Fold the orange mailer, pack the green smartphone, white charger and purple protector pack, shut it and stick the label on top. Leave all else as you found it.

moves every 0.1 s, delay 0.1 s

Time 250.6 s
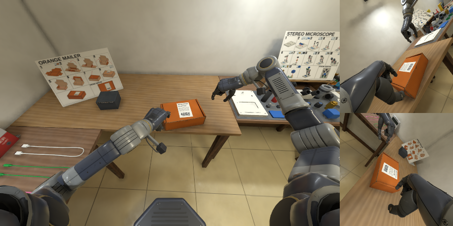C549 R564609371494599515402491516031t515516624i515578625m506544575r490540566l479539560e602578290 L491614337520588544450547427030t515484624i515422625m507456574r490460566l479460559e402616269 E500548

done
